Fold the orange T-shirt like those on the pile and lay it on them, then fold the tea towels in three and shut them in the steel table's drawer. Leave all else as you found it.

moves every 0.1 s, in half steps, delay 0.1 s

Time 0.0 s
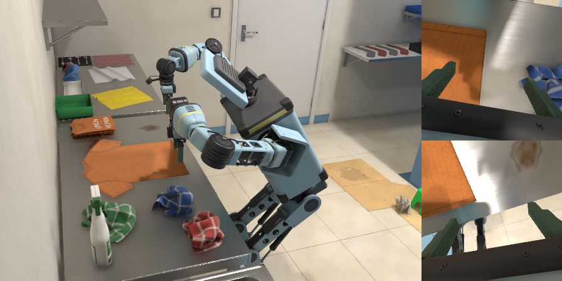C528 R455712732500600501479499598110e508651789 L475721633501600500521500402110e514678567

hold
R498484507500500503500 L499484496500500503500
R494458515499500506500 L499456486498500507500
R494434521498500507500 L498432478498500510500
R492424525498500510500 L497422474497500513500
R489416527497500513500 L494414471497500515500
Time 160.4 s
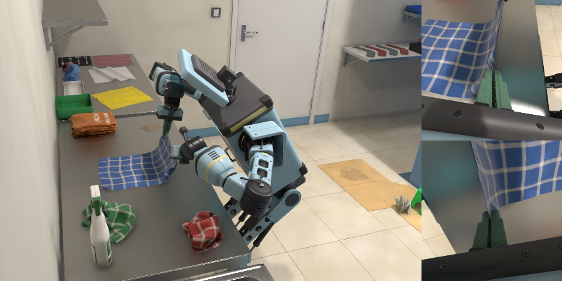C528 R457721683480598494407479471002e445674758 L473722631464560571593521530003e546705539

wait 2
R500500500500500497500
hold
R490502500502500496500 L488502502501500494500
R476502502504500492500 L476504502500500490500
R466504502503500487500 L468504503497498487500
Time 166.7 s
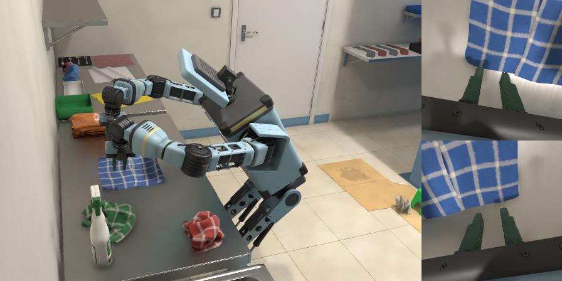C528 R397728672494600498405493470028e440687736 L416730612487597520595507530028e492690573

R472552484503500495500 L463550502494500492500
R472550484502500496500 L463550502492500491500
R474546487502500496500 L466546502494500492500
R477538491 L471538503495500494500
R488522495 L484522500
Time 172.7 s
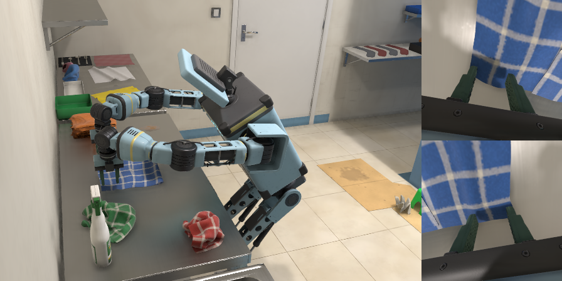C528 R390746669500600501405501469046e440696726 L407747612498600506595500531046e482696589

R500512500498500501500
R500504500 L500506500
hold
hold
R500502500
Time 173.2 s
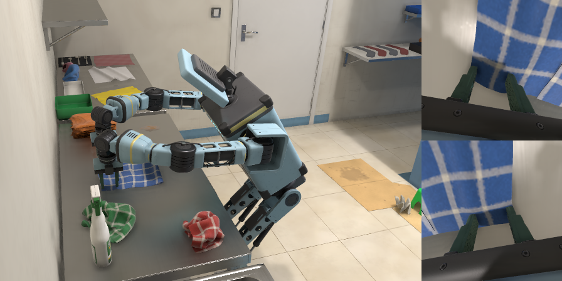C528 R390748669500600500405500469046e439696727 L407749612498600506595500531046e482697589

R500506500 L500504500
R500508500 L500506500
R500508500 L500508500
R500506500 L500506500
R500508500 L500508500
hold
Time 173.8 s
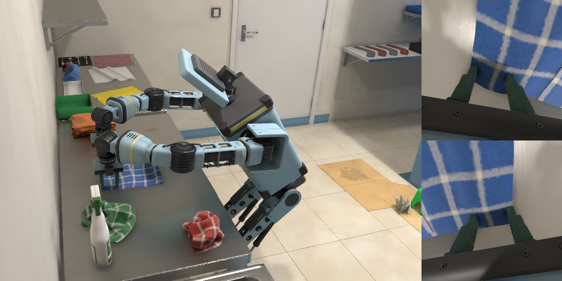C528 R390749669499600500405499469046e439697727 L407750612498600506595500531046e482697589

hold
R500510500
hold
R500508500502500499492 L500508500499500498492
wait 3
R498510501500500500495 L497508500500500500495
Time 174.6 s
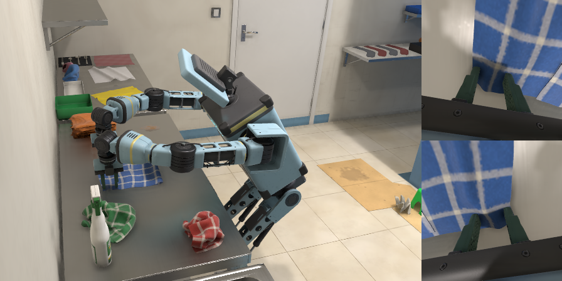C528 R390749669500600500405500469039e439697727 L407750612499600505595500531038e482697590

hold
R498508501
hold
R498508501502500499493 L499508498500500500493
R498510501
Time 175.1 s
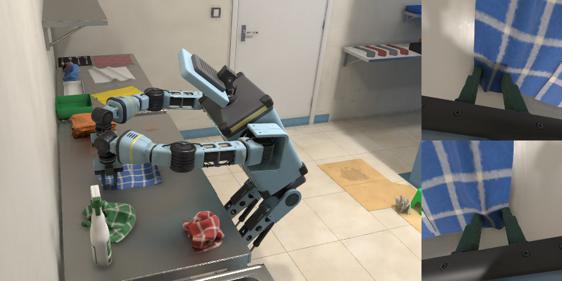C528 R390749669500600500405500469027e439697727 L407750612499600505595500531027e482697590

L499506498
hold
R500508500500500500495 L499508498500500500495
hold
hold
hold
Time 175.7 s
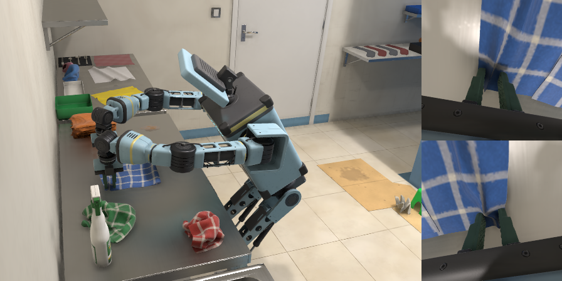C528 R390749669499600500405499470022e439697728 L407750612498600505595500531022e482697590

R497510500502500499493 L499508498500500500494
hold
hold
R498508501
R500508500500500500494 L497508500500500500494
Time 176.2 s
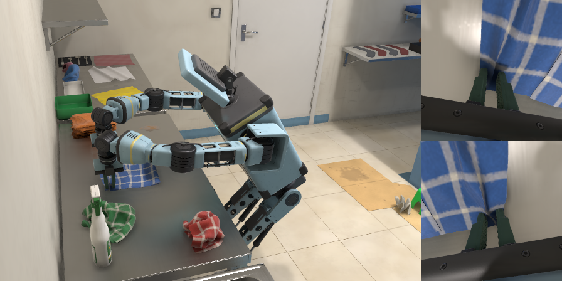C528 R390749669500600500405500470016e439697727 L407750612498600505595500531016e482697589

hold
hold
R497510500
R497510500502500499496 L499508498500500500496
hold
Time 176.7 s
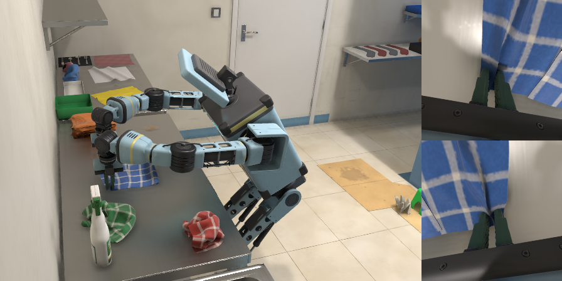C528 R390749669500600500405500470005e439697727 L407750612498600505595500531005e482697590

R500508500500500500503 L499508498500500500503
hold
R498510501500500500495 L500508500500500500495
hold
R498508501
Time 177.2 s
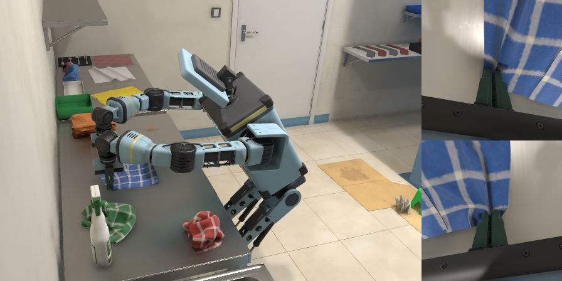C528 R390749669499600500405499469003e439697728 L407750612498600505595501531003e482697589

hold
hold
R498510501
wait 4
R501496502 L503494500
R505482503500502500500 L506480501500500500500
R505468503500502503500 L506468501500500503500
R508466504498500504500 L510464502498500504500
R516466507496500508500 L517464504496500508500
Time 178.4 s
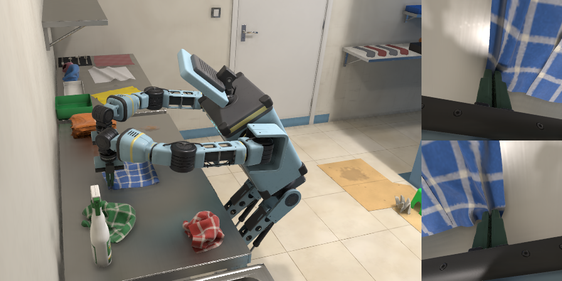C528 R391744670498600500405498470003e439694730 L408745612497600504595502530003e484694587

R526466510496500511500 L525466508496500511500
R533464512497500513500 L532466510497500513500
R534466511496500514500 L533466509496500514500
R539478512496500514500 L536476509494500515500
R544486516494500515500e503484552 L539486512496500517500
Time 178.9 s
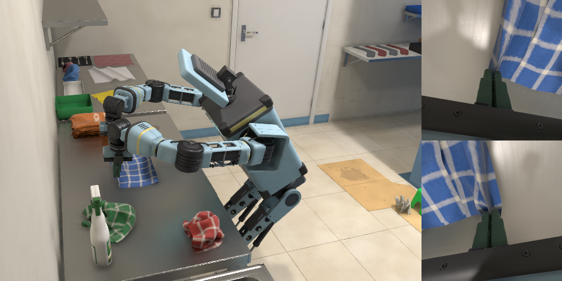C528 R399735672486599496406486470003e439690744 L415736615485599500594514530003e491689575

R547488516496500517500e507480553 L543490514496500517500
R548490518496500517500 L543490514496500517500
R543500514494500515500 L537500511496500517500
R534512511493500514500 L530512509496500514500
R532516510496500514500 L528516508496500514500
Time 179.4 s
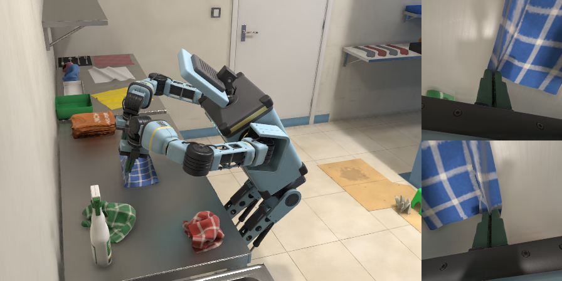C528 R411733676471595491409470472003e441688757 L426734618469595496591531529002e498688566

R530516512496500514500 L529516507496500514500
R532516510496500514500 L530516509496500514500
R532516510496500514500 L530518509494500515500
R529522510496500517500 L528522508493500516500
R526526510495500519500 L524526507494500518500
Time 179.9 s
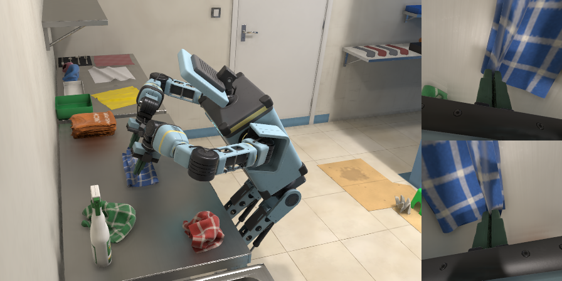C528 R420738679458590487414456473003e442690763 L434739621456590492585544527002e502689562

R523528509494500521500 L524528507494500518500e508506491
R522526508494500518500 L524526507494500518500
R515516506496500511500 L514516504496500511500
L506506501498500504500
hold
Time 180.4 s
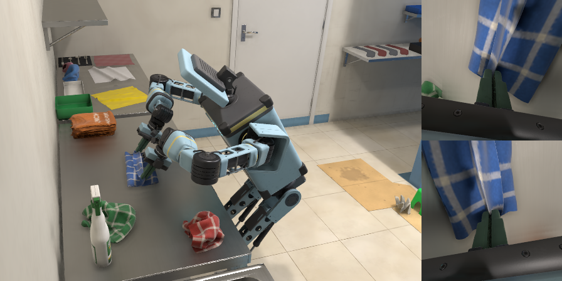C528 R425744681446582483421443475003e442692765 L440745623444582488579557525002e504691560

hold
R500498500500500500523 L499500498500498500523
R500496500500500497500 L500498500500498497500
R500494500503500495500 L501494502501500494500
R500492500503500495500 L500492500502500493500
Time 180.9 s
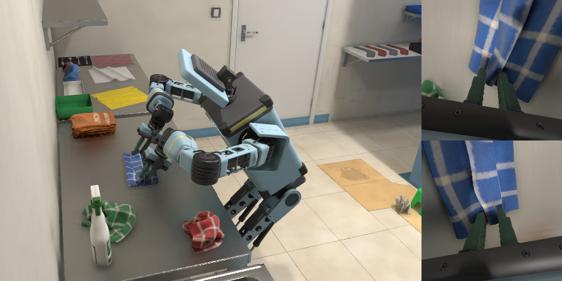C528 R425743681447583483421445475026e442692765 L440744622446583488579556525025e504691561

R502492499502500493500 L500494500502500493500
R500492500502500493500 L500494500502500493500
R503494500502498493500 L501492502502500493500
R518496506502500493500e503488500 L518496506502500493500
R533498512502500493500 L536498512502500493500
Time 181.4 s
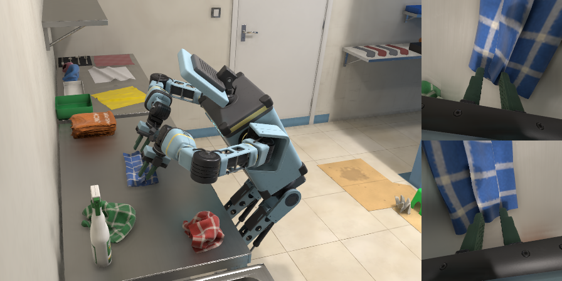C528 R426741681453587485417450474026e442690764 L440742623451587490583550526025e504689561

R540498514502500493500 L544500513502500493500
R543500514502500493500 L545500514502500493500
R541500513504500492500 L544500513502498493500
R539496512504500492525 L541496513502500490525e504488499
R524474511504500486500 L532476507504500486500e507480499
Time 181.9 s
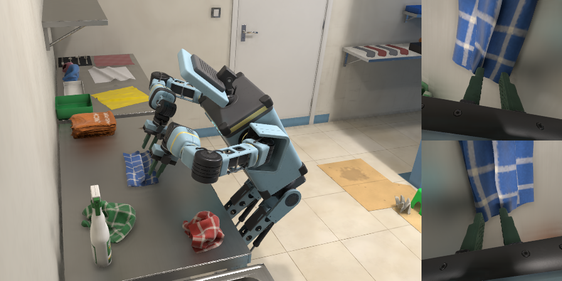C528 R437741684459590487414457473026e443689766 L452742626457590491585544528025e505688560

R511452507506500479500 L523452502506500479500e508474501
R503442503508500478500 L514442499507500476500e508472501
R501442502508500478500 L513442497508500478500e508472504
R503440503508500478500 L514440499508500478500
R503444503506500479500 L514446499506500479500
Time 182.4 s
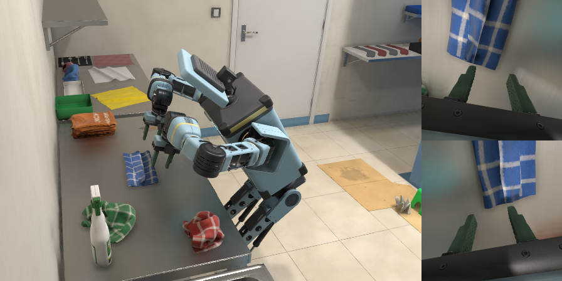C528 R439728686476597492408475470051e444682765 L457729627474597497592525530050e507681561

R501466502504500486500 L508466501503500487500
R500490500
hold
L499500498500500500500
hold
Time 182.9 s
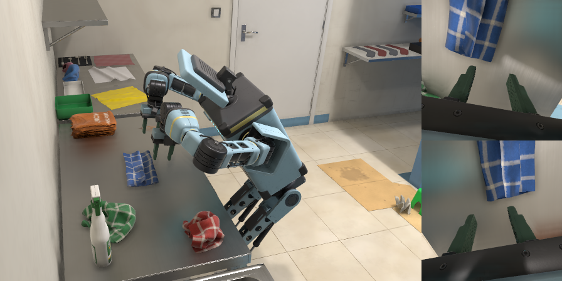C528 R440721686484599495406483470051e444680764 L459723627482598499594518530050e507679561

R497502500500500500460e501496502 L496502501502500499460
R483510488499500496460e497502490 L476510502503500497460
R467520475498500491460e492510481 L456518503506500495460
R459526466497500490467e488518473 L446524503506500492500
R459524466497500490500 L444524504506502492500
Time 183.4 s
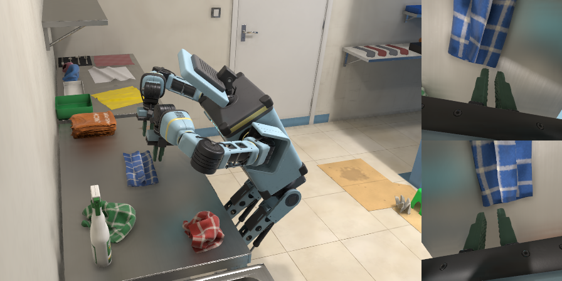C528 R434725682489599494405488470005e443682760 L451726627486599503594513531000e503682564

R461522468498500491500 L444522504508502494500
R462522469498500491500 L444522504508500494500
R462524469497500490500 L444522504508500494500
R461524468497500490500 L444522504508500494500
R461522468498500491500 L447522505508502494500
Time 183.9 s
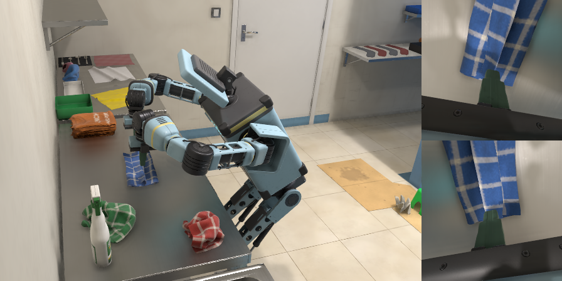C528 R423731673499600492405497470000e440688751 L435732628493599510595504531000e495688571

R465522469498500491500 L450524505508502494500
R474528480499500493500 L462528500505500493500
R482534491501500494500 L479532496503500495500
R487536497501500494500e498512491 L489534496502500496500
R490536498501500494500 L490536498501500494500
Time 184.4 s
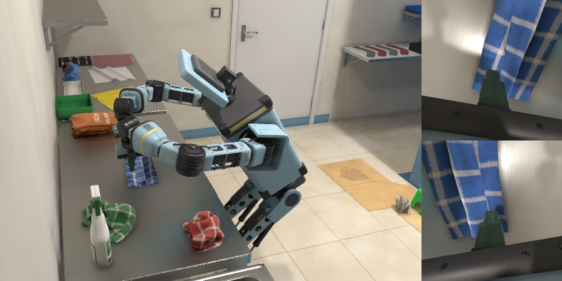C528 R416739668506599492405504470000e439693744 L427740628499599515595496530000e490693576

R493530498 L493532498
R497526500 L497528500
R500522500 L500520500
R502520499 L500520500
R500512500 L500514500
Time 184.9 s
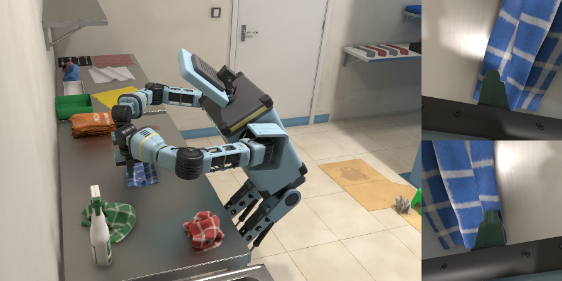C528 R415746668508599492405505470000e438696744 L426747628501599515595495530000e489697577

R500506500
R500502500
hold
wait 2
R500502500 L500502500
R500504500 L500504500
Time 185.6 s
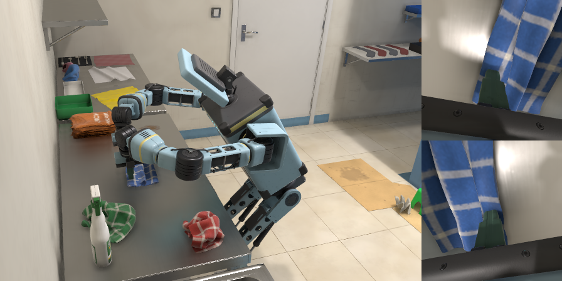C528 R415747668508599492405505470000e438697744 L426748628501599515595495530000e489697577

R500506500 L500506500
R500504500
R500504500 L500504500
R500504500 L500504500
R501506502500500500510 L500504500500500500510
R504504502 L503504500
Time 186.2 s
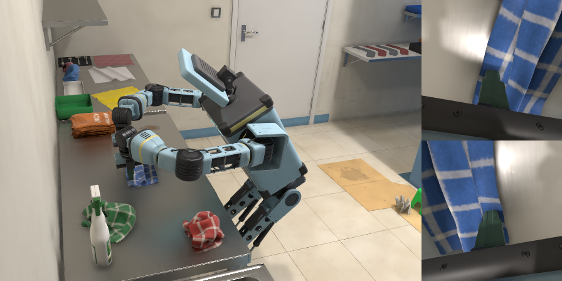C528 R415748668507599492405505470000e438697744 L426749628501599515595495530000e489698577

R508504504500500500517 L508504501502500499518
R510506502 L510504502
R510504502502500499510 L510504502500500500510
R511504504 L511504504
R509504505499500498510 L511504504500500500510
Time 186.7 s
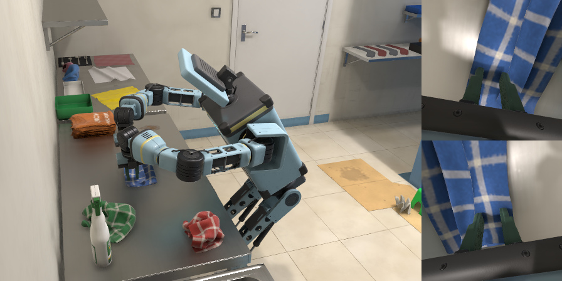C528 R418748669507599492405504470030e438697745 L428749629500599515595495530030e490698575

R511504504 L511504504
R511504504502500499510 L511504504500498497510
R511504504502500499500 L511504504
R511506504499500498510 L510506502500500500510
R511504504 L513504503
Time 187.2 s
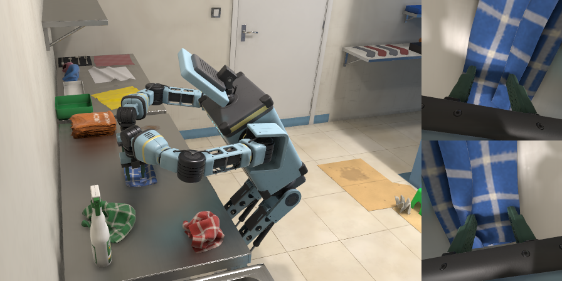C528 R421748670507599492405504470057e438697747 L431749630500599515595495531057e491697573

R511504504502500499510 L513504503500500497510
R511504504 L511504504
R511504504500500497510 L511504504500500497510
R511504504 L512504505
R511506504500500497510 L511504504502500499510
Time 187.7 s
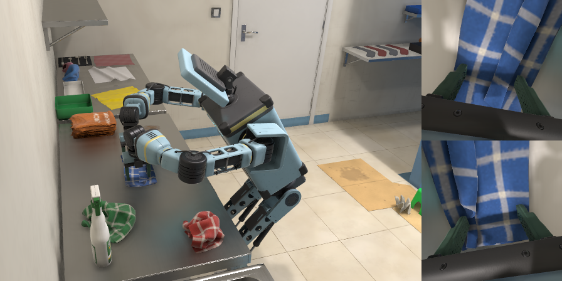C528 R424748671507599491405504470080e438697749 L434749631500599515595495530080e492697572

R511504504 L513504503
R511504504502500499511 L511506501500500497510
R511504504 L511504504
R511504504 L511504504
R508504504
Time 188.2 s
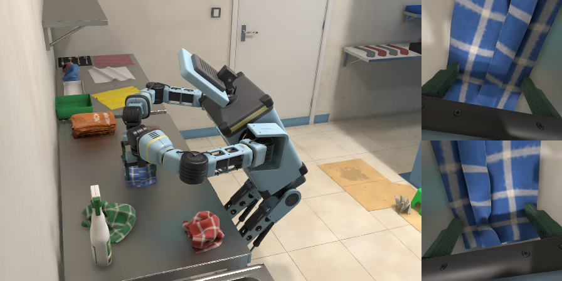C528 R426748672507599492405504470101e438697750 L437748632500599515595495530100e493697571

hold
hold
R495476504499502498500 L502478496500500500500
R489452506499502498490 L501454489498500501490
R483456511501500502490 L498456478496500501460
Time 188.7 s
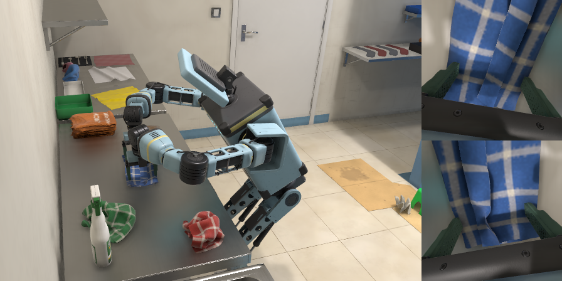C528 R426743673507599491405504470095e439695751 L437744630499599514595496530093e494695570

R480476516507500505460 L494478471494500499460
R475486520509500505460 L493488467493500501462
R474488522509500505464 L492490465492500499500
R475488520507500505500 L493488467492500499500
R477490519507500505500 L493488469491500502500
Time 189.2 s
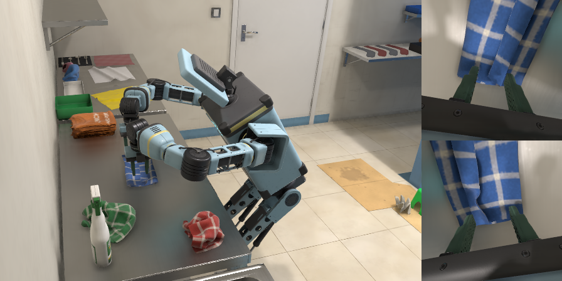C528 R421738677503600497405502470041e439692752 L436739623500600509595498531040e495692569

R486494511 L496494480
hold
R500500500501500502500
hold
R500502500500500500460 L498500501499500498460
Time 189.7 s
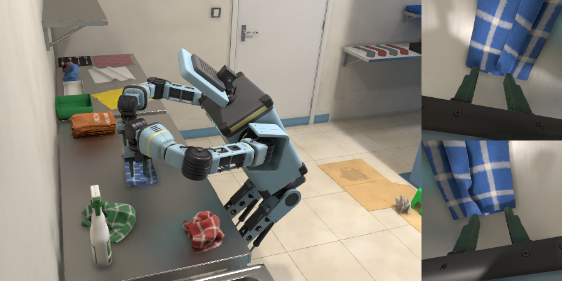C528 R418737679501600500404501471040e439691751 L435738619499600505595500531040e496691568

R500506500500498500500 L496506501
R500512497 L493510501
R501516494 L491514502
R501516494500500503500 L490514503
R500514497 L490514503
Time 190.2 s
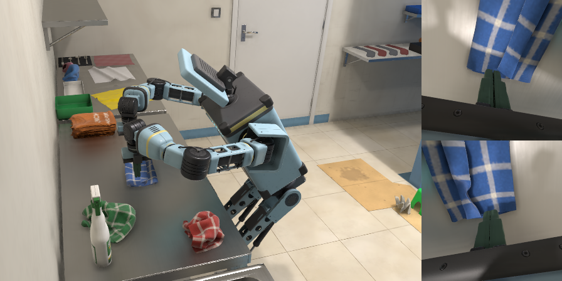C528 R418739678501600500405501470000e439693751 L434741619499600505595499531000e494692570

R500514497 L491514502
R500518497 L496518501
R502524499 L498522501
R500526500e499504498 L500524500
R500524500 L500524500
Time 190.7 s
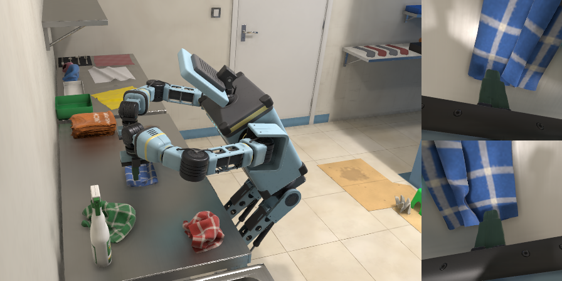C528 R418745678500600500405500470000e439695751 L432745620499600505595499531000e493695571

R500512500 L500516500
R500504500
hold
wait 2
R500502500
L500502500
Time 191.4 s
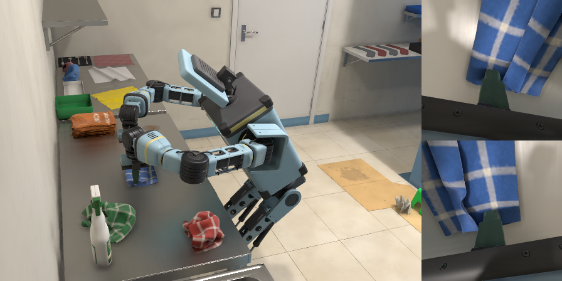C528 R418747678500600500405500470000e439695751 L432748620499600505595499531000e493696570

R500504500 L500504500
R500504500 L500506500
R500504500
R500504500 L500504500
R500506500 L500504500
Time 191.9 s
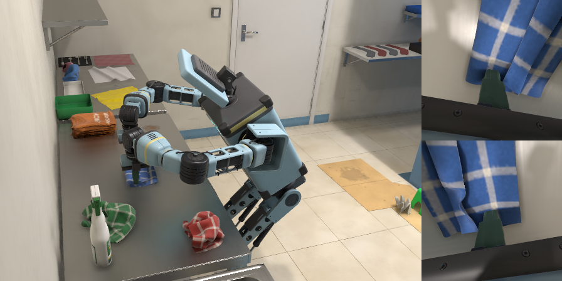C528 R418748678500600500405500470000e439696751 L432749620499600505595499531000e493697570

R500506500500498500510 L502504499500502500510
R504504502500498500509 L504504499500502500509
R507504502500500500517 L507504502500500500517
R510504502 L508504504
R510504502502500499526 L508504504500500500517
